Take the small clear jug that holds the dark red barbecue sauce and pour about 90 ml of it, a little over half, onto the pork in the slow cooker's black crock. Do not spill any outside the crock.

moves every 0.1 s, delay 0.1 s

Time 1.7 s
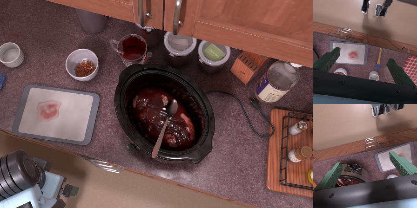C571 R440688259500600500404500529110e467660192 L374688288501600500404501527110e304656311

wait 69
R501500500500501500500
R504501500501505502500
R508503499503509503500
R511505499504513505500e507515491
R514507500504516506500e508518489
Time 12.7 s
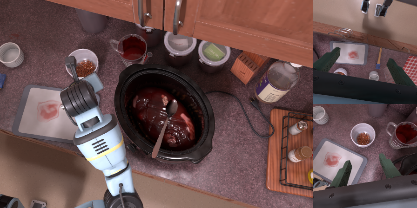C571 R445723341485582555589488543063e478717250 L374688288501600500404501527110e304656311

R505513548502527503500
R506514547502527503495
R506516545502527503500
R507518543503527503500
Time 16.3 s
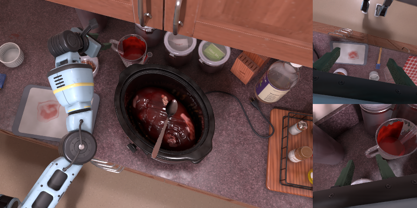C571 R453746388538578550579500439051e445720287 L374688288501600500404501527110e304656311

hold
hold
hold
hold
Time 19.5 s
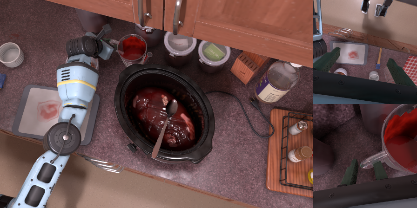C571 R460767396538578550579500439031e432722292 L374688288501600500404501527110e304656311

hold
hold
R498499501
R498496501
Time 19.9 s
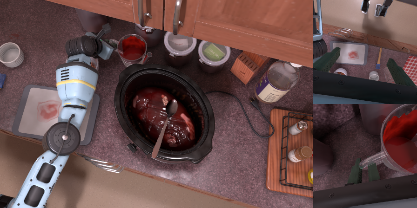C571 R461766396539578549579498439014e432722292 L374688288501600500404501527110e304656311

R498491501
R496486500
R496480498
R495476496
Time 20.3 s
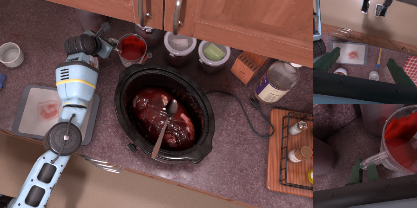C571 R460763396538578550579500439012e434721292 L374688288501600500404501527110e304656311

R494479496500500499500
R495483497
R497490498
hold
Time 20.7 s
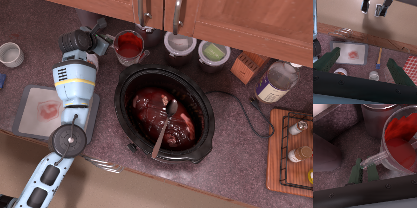C571 R458754395538578550579501439012e437719290 L374688288501600500404501527110e304656311

hold
hold
hold
hold
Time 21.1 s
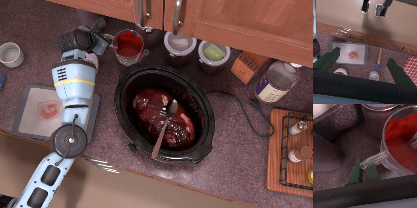C571 R457754395538578550579501439012e438719290 L374688288501600500404501527110e304656311

hold
R500499500500500498500
hold
R499498499499500499500
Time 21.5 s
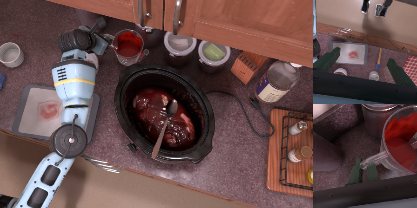C571 R457754395538578550579500439012e438719290 L374688288501600500404501527110e304656311

R494492496499499501500
R489485494499499502500
R485478490500499502500
R482474487501498503500
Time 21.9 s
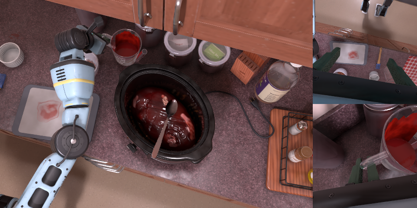C571 R455751393536579550580501439012e439718290 L374688288501600500404501527110e304656311

R480469483502498504500
R479465481502498506500
R479461477502498507500
R481461474503499507500
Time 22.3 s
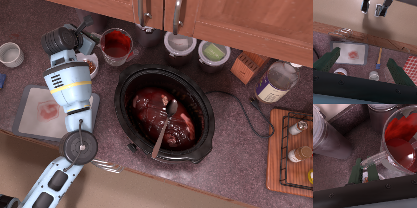C571 R447738387530580553581509442012e447717286 L374688288501600500404501527110e304656311

R484461472503500508500
R488462470503500508500
R493462468504500509500
R498463467504500509500
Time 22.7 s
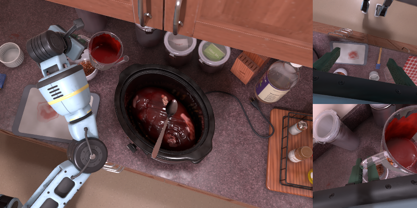C571 R440722375519580557579521443012e454714281 L374688288501600500404501527110e304656311

R503466465504500509500
R508468464504501509500
R515472464503501509500
R521475465503500509500
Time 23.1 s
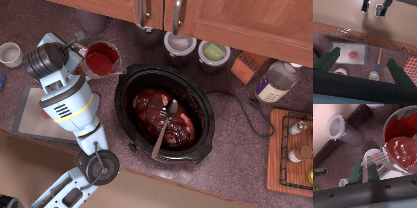C571 R441707361509578562574536444012e463713273 L374688288501600500404501527110e304656311

R527480467503500508500
R530485470503501508500
R530488475503500508500
R528490480504500508500
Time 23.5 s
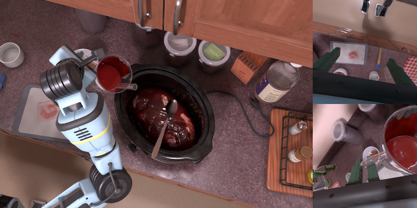C571 R451699347499576565568548445012e472714262 L374688288501600500404501527110e304656311

R524493486504500507500
R519495491503500506500
R513496495502500506500
R508495498502500505500
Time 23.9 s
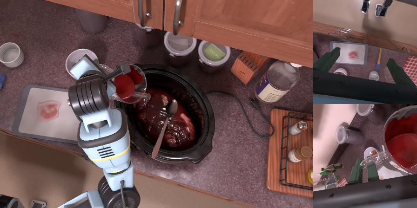C571 R462696340490571569562559448012e477716254 L374688288501600500404501527110e304656311

R504497499502500503500
hold
hold
hold
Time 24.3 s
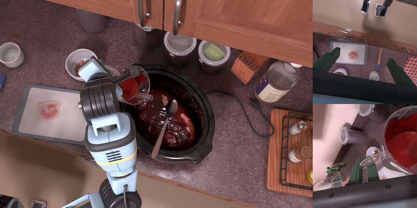C571 R464695340486569571558564450012e477716252 L374688288501600500404501527110e304656311

hold
R500499500
hold
hold
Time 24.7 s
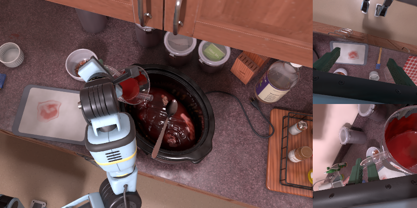C571 R464695340486569571559564450012e477716252 L374688288501600500404501527110e304656311

hold
hold
hold
hold
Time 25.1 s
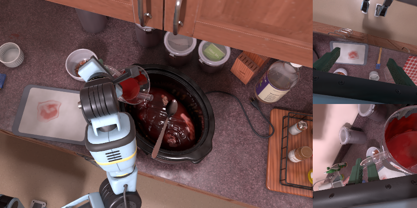C571 R464695340486569571559564450012e477716252 L374688288501600500404501527110e304656311

R503498500501500503500
R506497500503500507500
R508497499504500509500
R509496499504500510500
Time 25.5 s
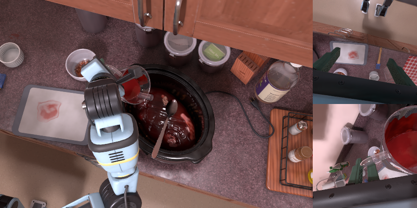C571 R465694340483567573555568451012e478717252 L374688288501600500404501527110e304656311

R508496499504500509500
R508496499504500508500
R511497497505500511500
R514496494507500514500
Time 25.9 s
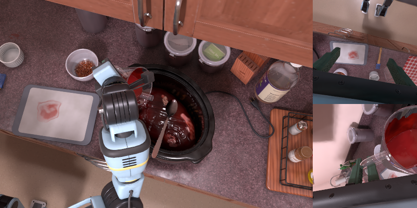C571 R469693340474559576545578455012e478720249 L374688288501600500404501527110e304656311

R515496492507500514500
R514495493505500512500
R511493495504500510500e499507498
R510492496504500508500
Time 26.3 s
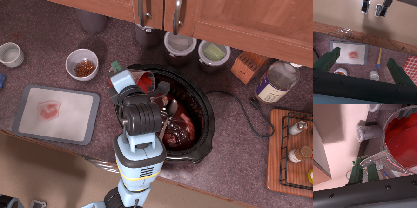C571 R475691338463545581527589463012e479724245 L374688288501600500404501527110e304656311

R508493496504500507500
R507494496503500506500
R506495497502500505500
R505496497502500504500
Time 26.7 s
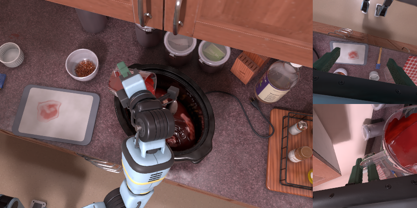C571 R479689336458536583517593468012e479726244 L374688288501600500404501527110e304656311

R504497498501500503500
R503497498501500503500
R503497499501500502500
R502499499501500502500
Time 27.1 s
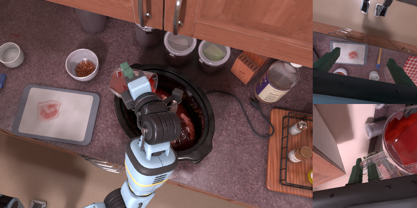C571 R481687335456532584512595470012e479727244 L374688288501600500404501527110e304656311

R502498499501500502500
R502499499
R501499499501500501500
R501499499
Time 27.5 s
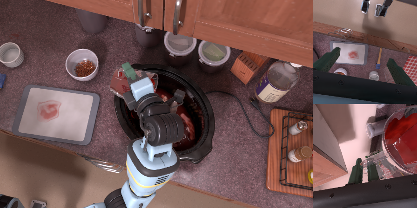C571 R482687335456530584510595471012e479727244 L374688288501600500404501527110e304656311

hold
R501498499500500501500
hold
hold
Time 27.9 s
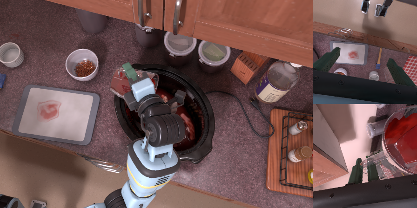C571 R482687335455529584508595471012e479727244 L374688288501600500404501527110e304656311

R500499500501500500500
R501499500
hold
R500499499500500501500
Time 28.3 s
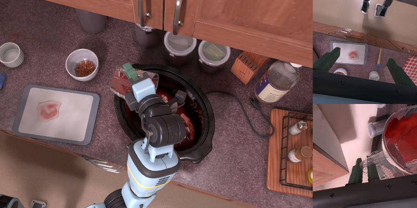C571 R482686335455529585508596472012e479727244 L374688288501600500404501527110e304656311

hold
hold
hold
hold
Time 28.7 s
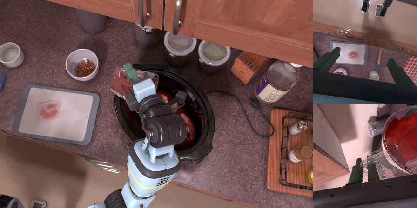C571 R482686334455528585507596472012e479727243 L374688288501600500404501527110e304656311

hold
hold
hold
hold
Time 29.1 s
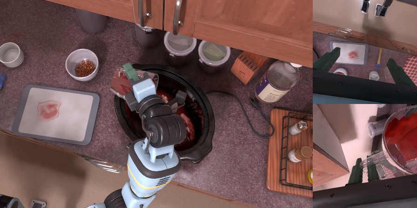C571 R482686334455528585507596472012e479727243 L374688288501600500404501527110e304656311

hold
hold
hold
hold
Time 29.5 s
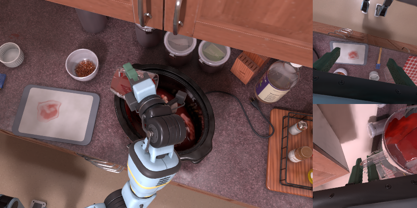C571 R482686334455528585507596472012e479727243 L374688288501600500404501527110e304656311

hold
R494504503498499495500
R487508506496499489500
R482511508494500485500
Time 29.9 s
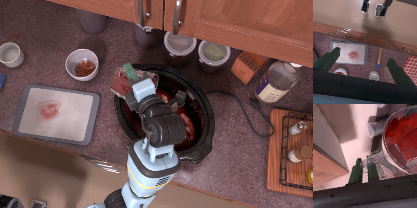C571 R482687335455530584510595471012e479727244 L374688288501600500404501527110e304656311

R480513508493500484500
R481510508492500483500
R482506508492500483500
R483503507493500483500
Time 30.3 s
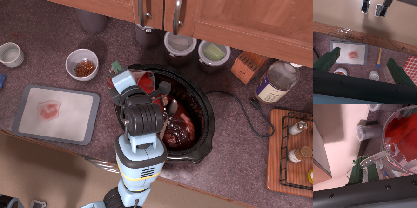C571 R474692338464548580532587462012e479724246 L374688288501600500404501527110e304656311

R483503505493500483500
R485504502493500483500
R486505500492500483500
R487506499493500484500
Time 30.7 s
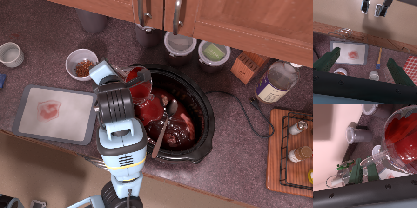C571 R467694340479564574552571454012e478718250 L374688288501600500404501527110e304656311

R489507498494500485500
R492507498494500487500
R494506498495500490500
R496504499497500494500
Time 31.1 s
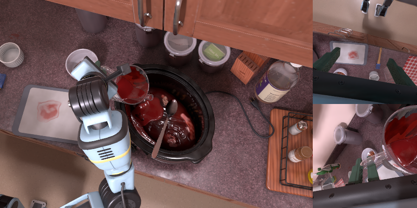C571 R462697340495574568566553448012e477714253 L374688288501600500404501527110e304656311

hold
hold
hold
hold
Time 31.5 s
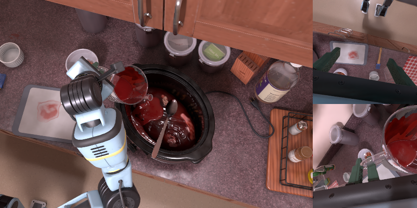C571 R461698339498575566569548446012e477714254 L374688288501600500404501527110e304656311

hold
hold
hold
R491500506499500497500
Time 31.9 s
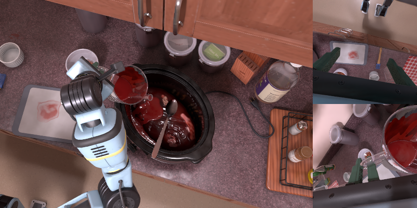C571 R461698339498575566569549446012e477714254 L374688288501600500404501527110e304656311

R481502513497500495500
R471505521496500492500
R466508527496499491500
R467514532497498491500
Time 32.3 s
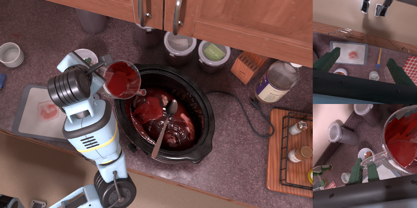C571 R454699344503577563572542445012e473712261 L374688288501600500404501527110e304656311

R471519534497498491500
R477525536496498491500
R483529536496498490500
R490533536497498490500
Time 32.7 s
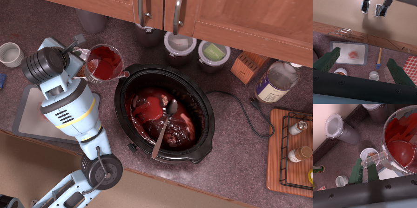C571 R441707359512580559578529445012e463711273 L374688288501600500404501527110e304656311

R498535535497499491500
R506538533497499491500
R512540531497500490500
R517540528497501490500
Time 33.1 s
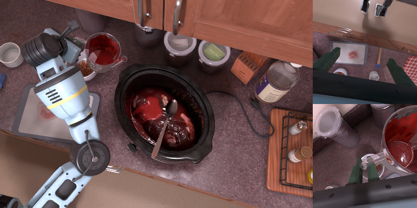C571 R439722374522580555583515446012e455714280 L374688288501600500404501527110e304656311

R521540526496502491500
R526541523496502492500
R528541520497503492500
R529541516498503492500
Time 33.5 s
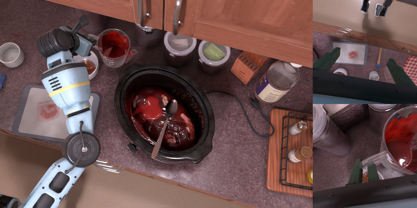C571 R447739385533580551583501444012e447717285 L374688288501600500404501527110e304656311

R527540513498503493500
R523538510498503494500
R518534507498502495500
R511527503
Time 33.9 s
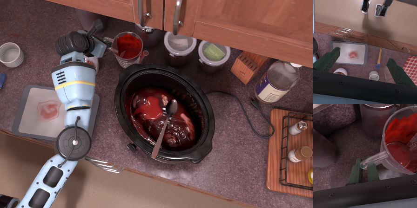C571 R458756392543578547580491441012e440720289 L374688288501600500404501527110e304656311

R506519501
R503512500
R501508499
hold
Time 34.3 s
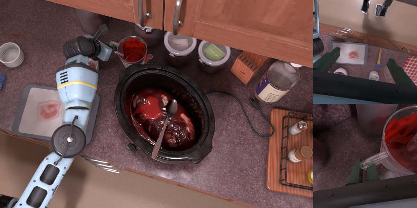C571 R462765393545577546580489441012e436723290 L374688288501600500404501527110e304656311

hold
hold
hold
R500500501500501499521
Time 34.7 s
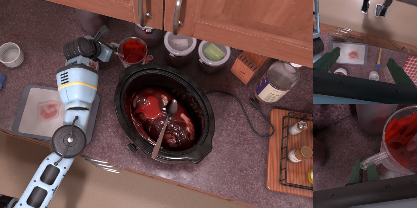C571 R462767392545577546580489441012e436723290 L374688288501600500404501527110e304656311

R499499501500501499525
R496496498
R495491494499500500510e511496496
R493484492
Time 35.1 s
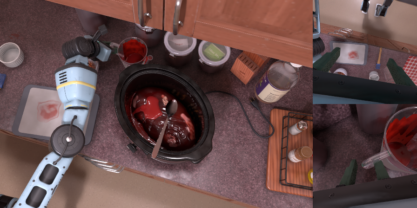C571 R461766392545577545579489440037e436723290 L374688288501600500404501527110e304656311

R490476490500500500510
R488470488
R487465486500500500514
R486463483
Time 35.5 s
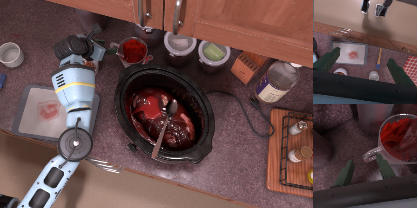C571 R457756388546577545579488440053e443720287 L374688288501600500404501527110e304656311

R484464479500500500518
R483467476
R484470475499500500513
R486476477
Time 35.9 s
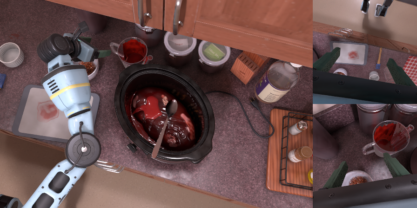C571 R450741380546576546579488440084e450716283 L374688288501600500404501527110e304656311

R489483482
R494491491
R498496497
hold
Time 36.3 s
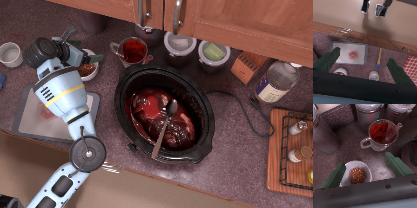C571 R446734372546577545579488440094e454714281 L374688288501600500404501527110e304656311

hold
hold
hold
hold
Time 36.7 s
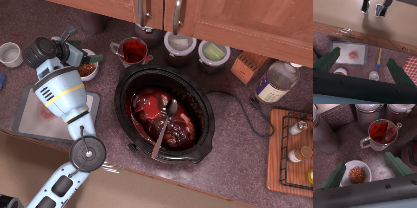C571 R446733372546577545579488440094e454713281 L374688288501600500404501527110e304656311

hold
hold
hold
hold
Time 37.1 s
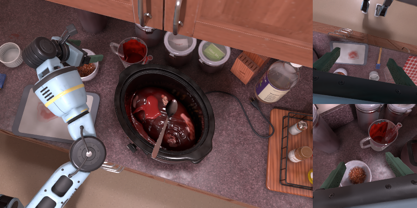C571 R446733372546577545579488440094e454713281 L374688288501600500404501527110e304656311

hold
hold
hold
hold
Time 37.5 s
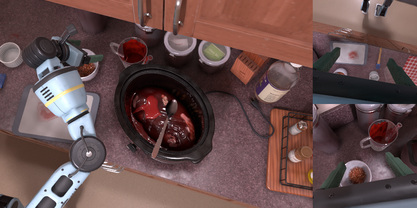C571 R446733372546577545579488440094e454713281 L374688288501600500404501527110e304656311

hold
hold
hold
hold
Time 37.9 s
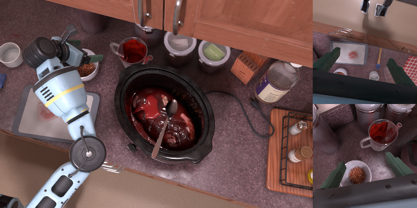C571 R446733372546577545579488440094e454713281 L374688288501600500404501527110e304656311

hold
hold
hold
hold
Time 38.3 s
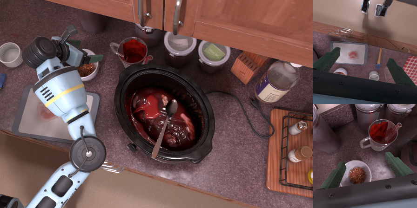C571 R446733372546577545579488440094e454713281 L374688288501600500404501527110e304656311

done
